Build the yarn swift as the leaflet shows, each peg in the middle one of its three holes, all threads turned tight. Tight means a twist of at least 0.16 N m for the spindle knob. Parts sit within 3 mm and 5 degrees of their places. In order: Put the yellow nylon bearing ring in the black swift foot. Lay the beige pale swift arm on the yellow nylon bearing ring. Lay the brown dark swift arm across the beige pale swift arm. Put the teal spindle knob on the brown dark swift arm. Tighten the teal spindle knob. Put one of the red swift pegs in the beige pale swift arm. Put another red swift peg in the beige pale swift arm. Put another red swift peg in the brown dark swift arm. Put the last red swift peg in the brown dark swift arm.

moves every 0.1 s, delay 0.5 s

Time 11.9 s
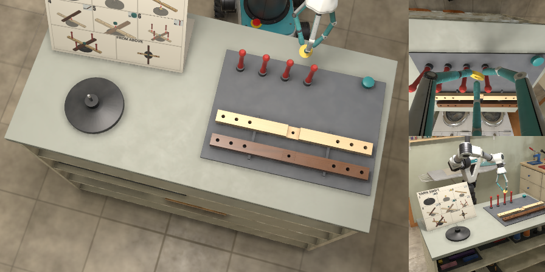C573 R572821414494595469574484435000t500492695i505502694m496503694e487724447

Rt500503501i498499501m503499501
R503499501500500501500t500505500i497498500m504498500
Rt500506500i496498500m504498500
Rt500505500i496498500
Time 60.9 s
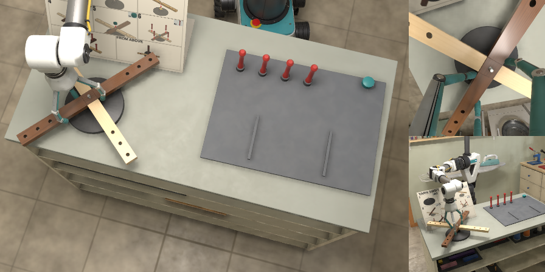C573 R410838379502600499556498417085t500494700i559536700m440537699e438764469

R501498502
hold
hold
hold
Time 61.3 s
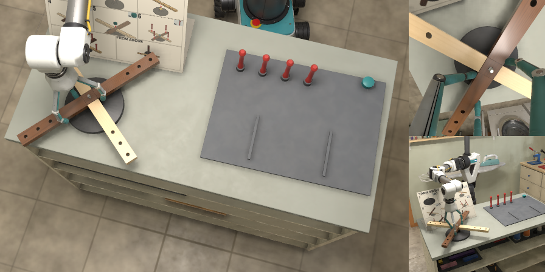C573 R410839379502600498556497417085t500494700i560536700m440537699e438764469

hold
hold
Rt500490499i509505500m491505500
Rt500493497i510506499m490506499
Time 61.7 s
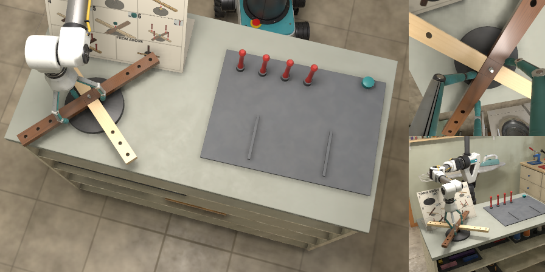C573 R410838379502600499556497417085t500494700i559536700m440537699e438764469

Rt500493497i512507498m488507498
Rt500488500i509506499m491505499
Rt500483502i505502500m495501501
Rt500486502i501499500m499499501
Rt500493502m502498501
Rt500498501
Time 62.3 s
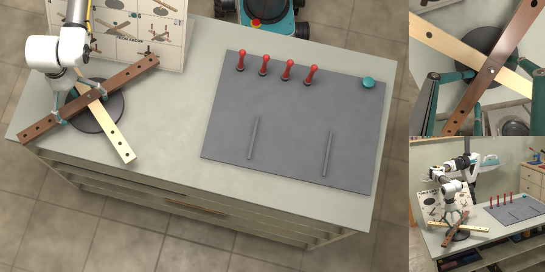C573 R410839379502600499556498417105t500487697i569542700m430543698e438764469

hold
hold
R502487502i495497500m505496500
R504475502500498500500i490494500m510494500
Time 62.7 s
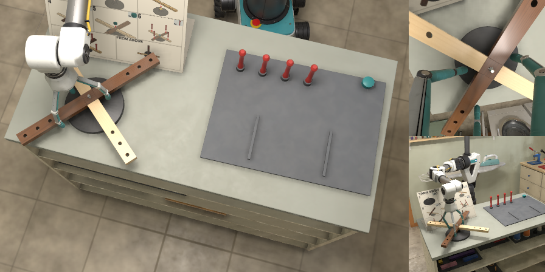C573 R410839379502600499556498417122t500469700i574543699m426543699e438764469

R515462503500493500500i489494500m511494500
R529457504500487500500i489494500m511494500
R544462505500483500500i489494500m511493500
R555472506500482500500i489494500m511493500
R563484506500482500500i489493500m511494500e497493507
R566491507500482500500i489493500m511494500e498493505
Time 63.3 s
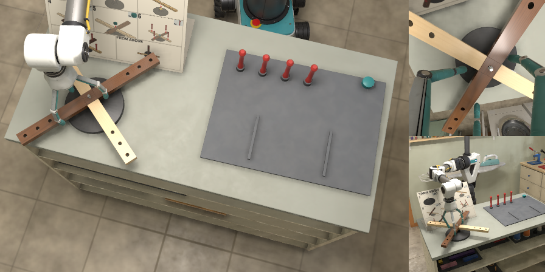C573 R410834379502600499557498418110t500469700i566538699m434538699e438762469

R567494507500482500500i489494500m511494500
R567496507500481499500i489494500m510494500
R567496506500481499500i490494500m510494500
R567496506500482499500i490494500m510494500
